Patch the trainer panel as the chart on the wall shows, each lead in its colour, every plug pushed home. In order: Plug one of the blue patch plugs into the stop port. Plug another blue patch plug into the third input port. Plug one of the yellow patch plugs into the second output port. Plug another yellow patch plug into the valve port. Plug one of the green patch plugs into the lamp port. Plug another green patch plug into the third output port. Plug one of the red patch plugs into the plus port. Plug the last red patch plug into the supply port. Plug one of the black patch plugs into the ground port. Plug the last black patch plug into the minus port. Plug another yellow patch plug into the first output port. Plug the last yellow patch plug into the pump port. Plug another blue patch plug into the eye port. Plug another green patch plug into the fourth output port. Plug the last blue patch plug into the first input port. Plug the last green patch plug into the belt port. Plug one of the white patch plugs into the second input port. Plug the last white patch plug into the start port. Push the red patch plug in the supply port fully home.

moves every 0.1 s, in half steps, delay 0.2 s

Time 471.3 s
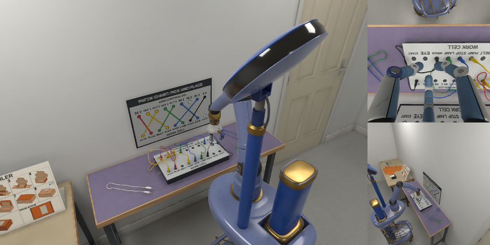C535 R536746544501600500400501508027t500479647i519511647m481511647e555631485

B483447501
B483447500
B484448500
B484450500
B484451501
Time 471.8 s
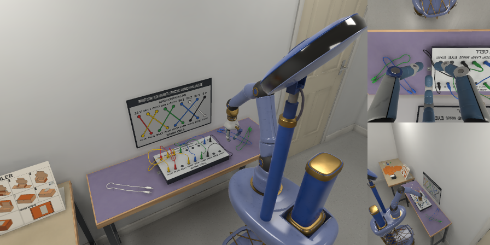C535 R561746552501600500400501508027t500479647i519511647m481511647e583631493

B484452501
B485454500
B486457500
B487460500
B488463501
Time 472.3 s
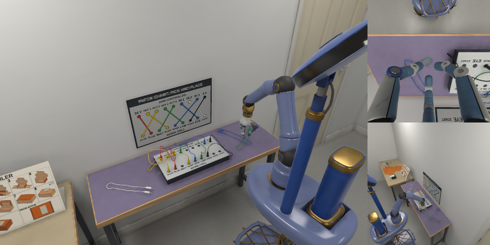C535 R586746559501600500400501508027t500479647i519511647m481511647e608631501

B489466501
B491470500
B492474500
B493479500
B494483500
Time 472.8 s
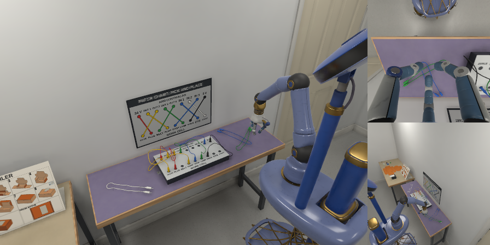C535 R607746565500600500400500508027t500479647i519511647m481511647e627631507

B496487500
B497492500
hold
hold
hold
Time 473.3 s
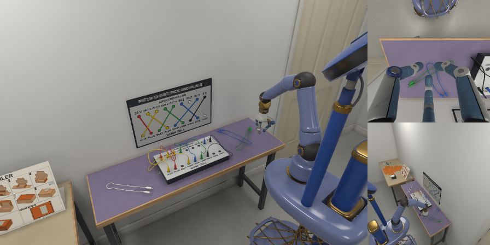C535 R614746568500600500400500508027t500479647i519511647m481511647e636631509

hold
hold
hold
R490504512502520504500
R480508523504538509500
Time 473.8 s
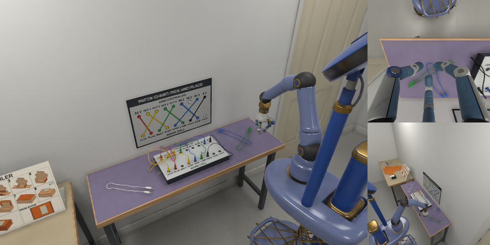C535 R614746567501600500400501508027t500479647i519511647m481511647e636631509

R474510529505550511500
R473508527506556513500
R476506528506560513500
R477504530504560513500
R474502529502560517500
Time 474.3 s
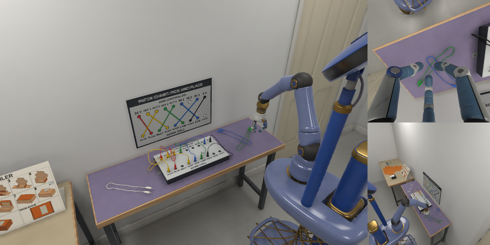C535 R608748573493600505411492545027t500479647i519511647m481511647e634633512

R472502530503560519500
R474502529502556517500
R474502529500554518500
R476502528498554519500
R476502528496554520500
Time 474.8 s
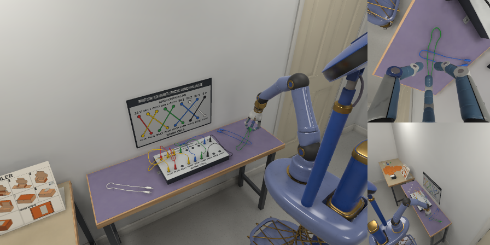C535 R601749581484598512449481584027t500479647i519511647m481511647e631635514

R474500529496556520500
R475500530496556522500
R474502529494556523500
R475500530494556523500
R474500529492556524500
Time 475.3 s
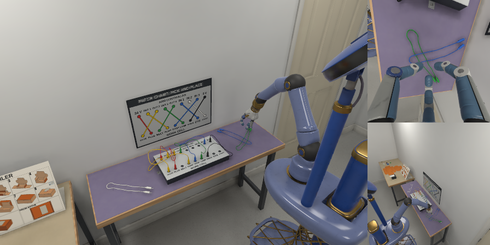C535 R594749589474595519500481598027t500479647i519511647m481511647e629637518

R476502528490556525500
R476502528490552525500
R478502527490550525500
R477502525489550528500
R477504525488552529500
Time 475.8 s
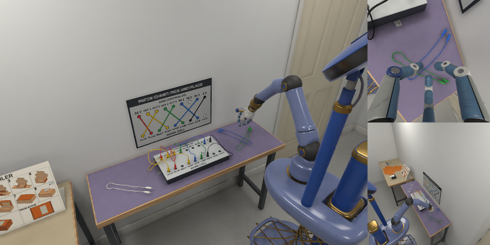C535 R587750597465590525551495586027t500479647i519511647m481511647e627640521

R478506527486552530500
R475506526484550530500
R477508525484550530500
R477510525482550531500
R479512524480548532500
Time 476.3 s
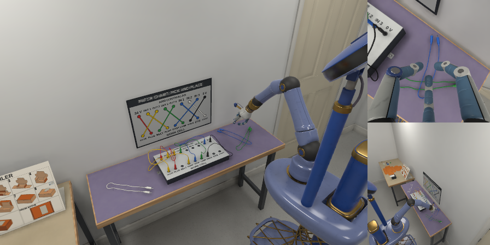C535 R580751604456584532582523553027t500479647i519511647m481511647e627644526

R479514524480546532500
R480516523482544531500
R479520521482542531500
R481526521479544533500
R479534521478544536500
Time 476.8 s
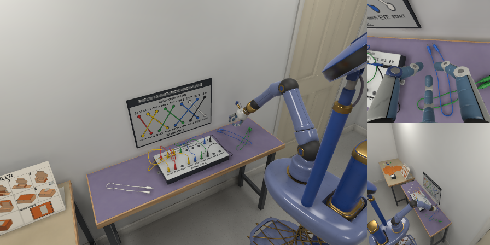C535 R575754610449578537586550513027t500479647i519511647m481511647e629649532

R479544520476542537500
R480556519477540534500e514556542
R480566519482530527500e495560538
R481570516489518519500
R486558512496508509500
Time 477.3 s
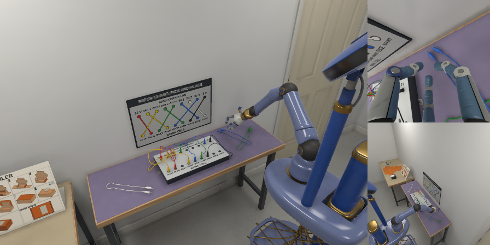C535 R569766616442569543560572466027t500479647i519511647m481511647e634660542

R492540506
R496520502
hold
hold
hold
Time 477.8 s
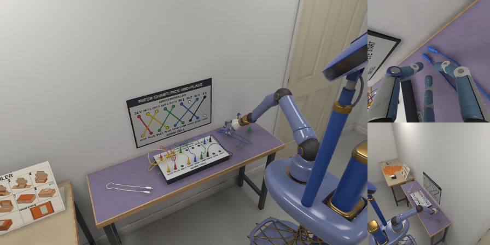C535 R566777618440567544554574460027t500479647i519511647m481511647e631671547

hold
hold
hold
R501498502
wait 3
R476506514497506499500
R454514528496512496500
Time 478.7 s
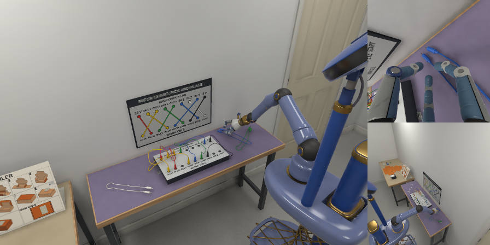C535 R566777618440567544554574461027t500479647i519511647m481511647e631671547

R445526530495514494500
R456530524495514494500
R471530517497510495500
R485528510
R493516504
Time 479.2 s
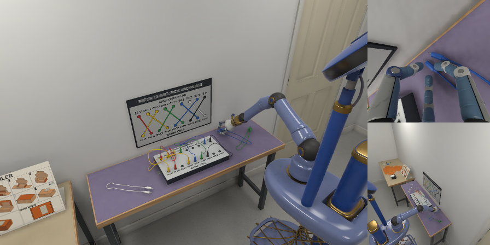C535 R556782624447571546553570452027t500479647i519511647m481511647e625679549

hold
hold
hold
hold
Rm500502501
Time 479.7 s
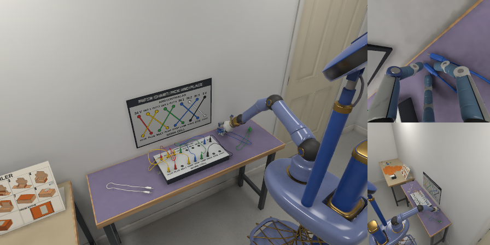C535 R555785625448572547553570452026t500479647i518510646m482509646e621682549

hold
Ri501502501m500503501
hold
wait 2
R501506502t500505500i496498501m505499500
Ri496498500m505498500
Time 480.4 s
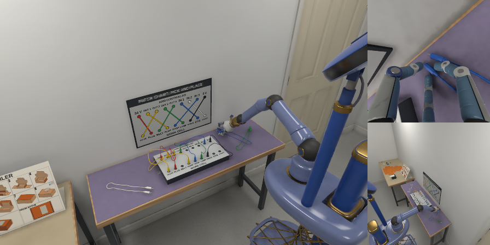C535 R555785625448572547553570452026t500479647i518510646m482510647e621682549

R499508503t500506500i496498500
R499506503t500506500i495498500m505498500
Rm504499500
Rt500501499i499501500m501501500
Rt500502498i496499498m505499498
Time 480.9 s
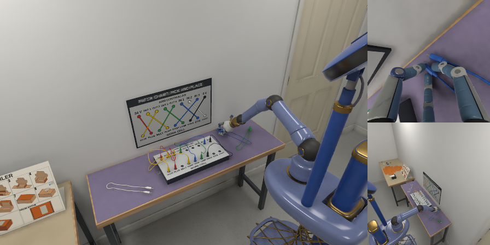C535 R555786625448572547553570452014t500485647i514507646m486506646e622683550

Rt500504497i493498496m507498496
R500494500
R500482500t500504499i493498497m507498497
R500470500
R502462499
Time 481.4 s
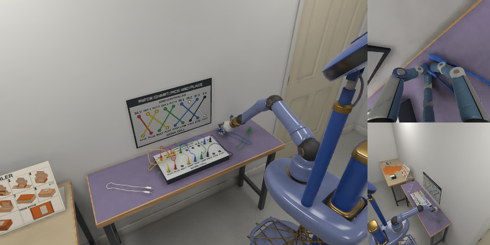C535 R555786625449572547553570452008t500490644i513505645m488505645e622683550

R499446498i493498497m507498497
R500436500
R502454499t500501499
hold
hold
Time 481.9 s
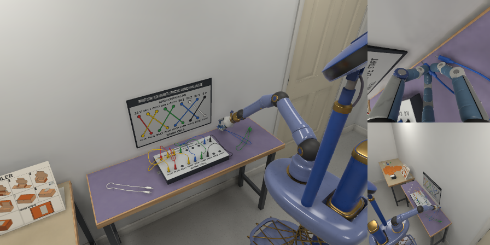C535 R555774625449572547553570452007t500491645i512505646m488505646e631678550

hold
Ri493499497m508499497
R500494500
R499462498
R498426496502498499500
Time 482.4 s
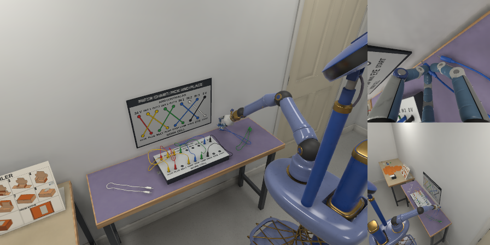C535 R555772625448572547553570452007t500491644i512505645m488505646e633677550

R496398488506488490500m508498496
R493392477512478479500
R490408467516468470500
R487432460520462463500
R486452454519458462500
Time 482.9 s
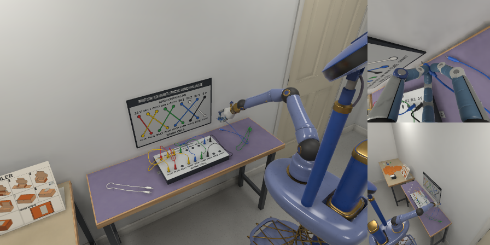C535 R554753623450573547562568460007t500492644i512505646m488505646e642670548

R482464446516456461500
R483474444516456461500
R480480443514456462500
R481486440513454464500i492499497m508499496
R480490438514454466500
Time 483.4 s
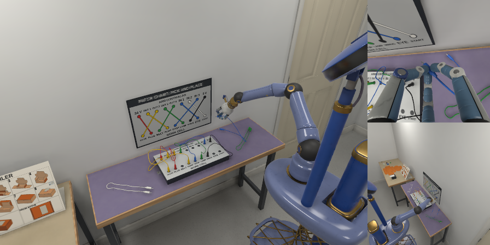C535 R551740610460581543589545499007t500492644i512505646m488505646e641661543

R481494436514454466500
R480496434515452468500
R480500434516452470500t500500501
R480500434517450471500
R479504432517450471500
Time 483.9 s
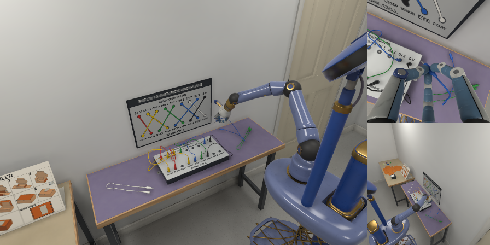C535 R546738593468586540590514542007t500492644i512506646m488505645e637656539

R479506432520450472500
R482508433521452474500
R483510435523452475500t500500499
R482512437523454475500
R483516439525456474500i493498497m509500497
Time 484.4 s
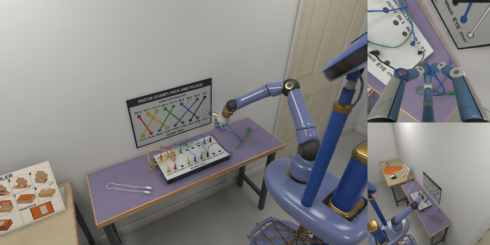C535 R541739576471586542562483577007t500492645i512506646m488505645e632651534

R484520441527456473500
R485524443528454475500
R487528446529454472500t500501500i493497497m507498497
R487534451528458470500e455512491
R487544457528460470500e450522498
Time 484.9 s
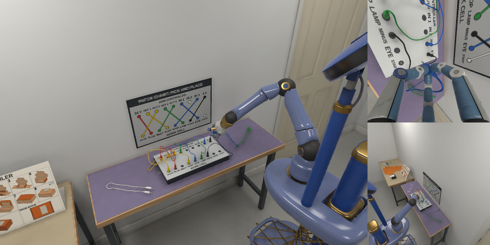C535 R537744560471581551519453586007t500491644i512506646m488505646e623648529

R491554464526462471500e446528500
R494564474521468476500e445538507
R496572482515478481500i494498497e451546513
R497560490508488489500
R500542496
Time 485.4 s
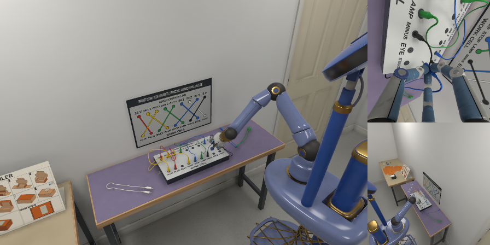C535 R535754550472576559479435573007t500492644i512505646m488504646e610654528

R502520499
Rm507499497
hold
hold
hold
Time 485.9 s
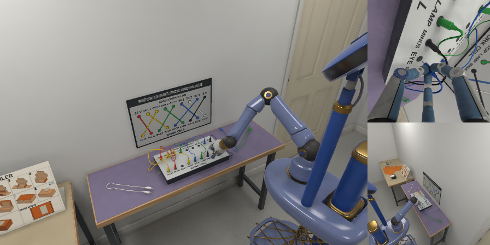C535 R534766549472574561469433567007t500492644i512505646m488504646e604660530

Rm508500497
hold
hold
R501506502
R502512504
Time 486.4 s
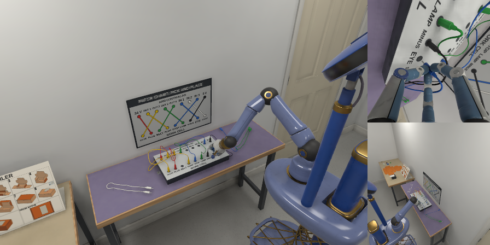C535 R534766549472574561469433567007t500492644i512505646m488505646e604660530

R502514504
R501510502
R500508500
R500506500i493499497
R502506499t500501499
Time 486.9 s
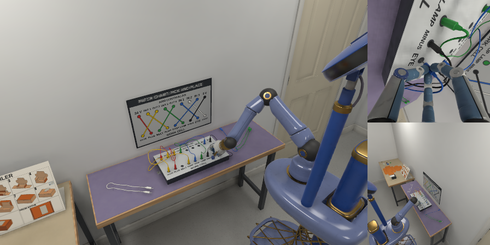C535 R534768549472574561469433568007t500492644i512505646m488505646e604662531

R502506499
hold
Ri493498497
Ri493497497m507498497
hold
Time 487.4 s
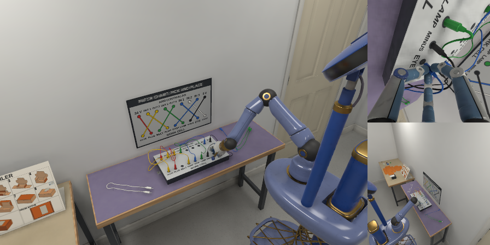C535 R535770549472574561469433567007t500492644i512506646m488505646e603663531

hold
R500504500t500502499i490496495m510496495
R500506500t500503499
R500508500i489495494m511496494
R500510500
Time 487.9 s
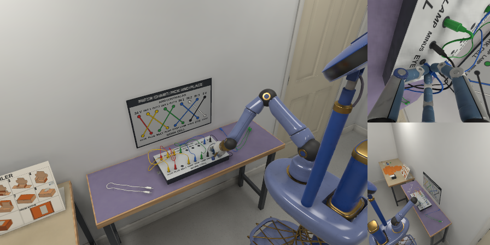C535 R535770549472574561469433567006t500492644i512506646m488505646e603663531

hold
hold
hold
Rt500500499i493498497m508498496
Rt500494501i498502499m502501498
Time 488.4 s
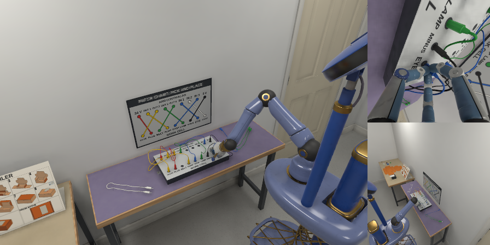C535 R535771549472574561469433567003t500494643i511503644m490504645e602664532

Rt500488503i504505501m496505501
Rt500487504i507506502m493506502
Ri507506502m493506502
Ri505504502m495505502
R499496503489514501500t500499500i502502501m498502501
R496490506472536503500e511502508
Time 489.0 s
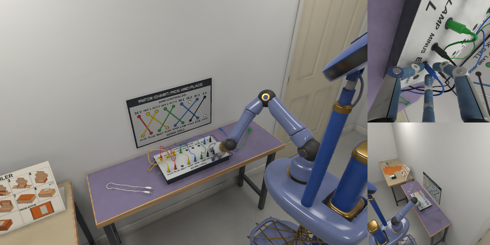C535 R535772549472574561469433568023t500481647i517509646m483509646e602664532

R493486508457556504500i499500500m501499500e515508517
R493484508446570505500e516518523
R493482508445574505500e519528529
R494482510445572505500
R494486510449566505500
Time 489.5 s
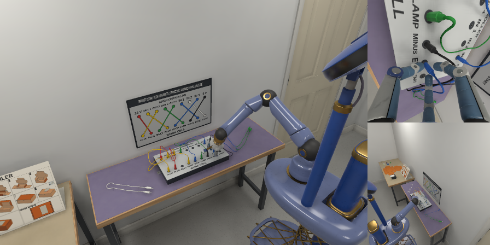C535 R534769550492591541506459591024t500480647i517510647m483510647e605666535

R496488509455558505500
R497490508466546504500
R498494505475530504500i501500500
R499498503485518501500
hold
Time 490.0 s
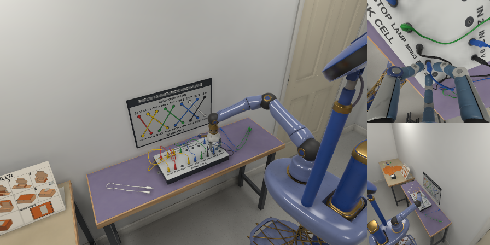C535 R533766551500600505553496585023t500480646i516510646m483510647e608675541

hold
hold
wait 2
R506502504
R510504506
R509502504
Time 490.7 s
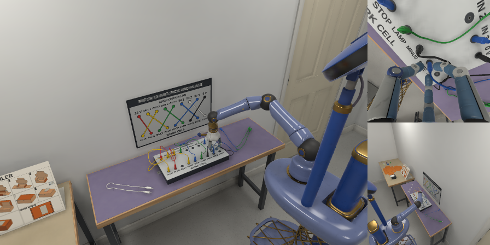C535 R533766551500600500558500582023t500480646i517509646m483510647e609677542

hold
hold
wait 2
R500498500t500505500i496498500m505497500
hold
R500498500t500505500i496498500m505497500
